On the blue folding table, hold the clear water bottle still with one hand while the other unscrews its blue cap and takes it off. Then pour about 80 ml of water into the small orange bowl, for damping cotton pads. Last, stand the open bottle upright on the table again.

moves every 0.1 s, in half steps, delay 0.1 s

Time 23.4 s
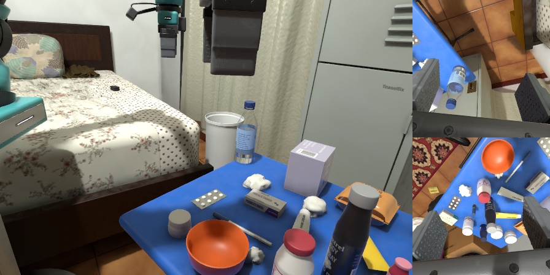C522 R506505320500600500491500600094 L473512442499600500491500600094

hold
L504504501499498502500
L507508504496496502500
L516518506489490504500
L523526510482484508500
L532532512477476512500
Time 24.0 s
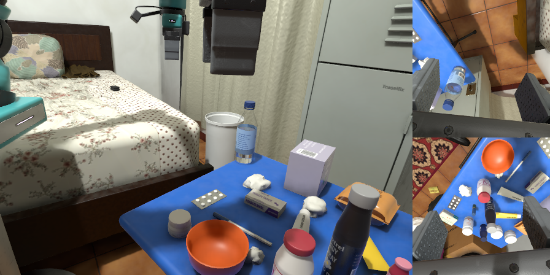C522 R506505320500600500491500600094 L476515443497600494485506599094

L536534513470470514500
L536536510466468515500
L535534509463466516500
L535532509463466516500
L532530509464466517500
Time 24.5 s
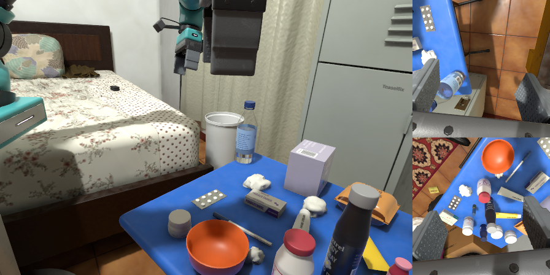C522 R506505320500600500491500600094 L485524446490592462455530584094

L530528508464466517500
L530526508463466516500
L532526506463466516500
L532526506464464517500
L532526506464464517500
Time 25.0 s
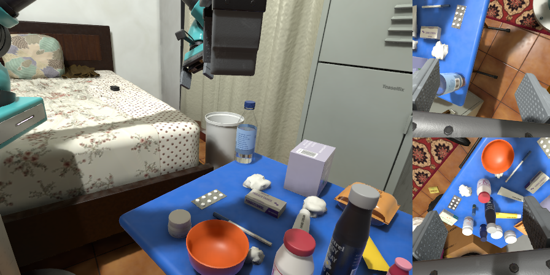C522 R506505320500600500491500600094 L494532448495572431427545552094

L530526508463464516500
L530526508463466516500
L533526507463466516500
L533526507463466516500
L533528507463464516500
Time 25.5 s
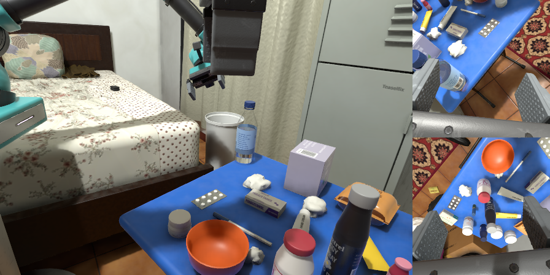C522 R506505320500600500491500600094 L503539450513545412410542509094

L533530507464464517500
L535530509464466517500
L536534507463466516500
L537538506463464516500
L536540504466466515500
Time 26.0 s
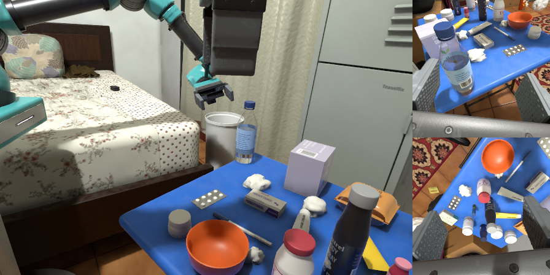C522 R506505320500600500491500600094 L512548452538518409409523466094

L536544502467468514500
L530544496471472512500
L523540491478478510500
L515532489486486507500
L509526489
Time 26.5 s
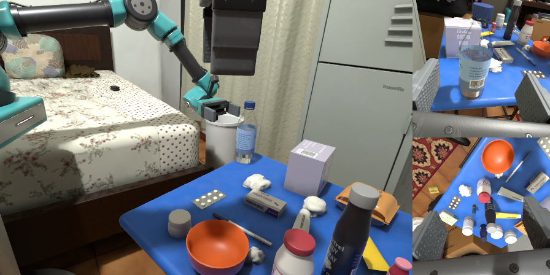C522 R506505320500600500491500600094 L521558451559501419419501441094

L505512494
hold
hold
L501502498500500500483
L507508492
